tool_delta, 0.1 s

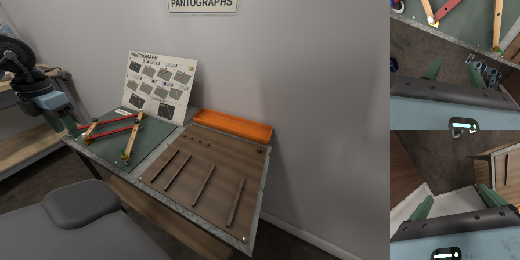R 301 186 5, 0 100 0, -83 0 57, 110. L -381 269 329, 0 100 0, 94 0 -35, 60. Base. Head 34 39. Camera 414, 0 63 78, 100 0 0

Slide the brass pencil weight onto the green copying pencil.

done
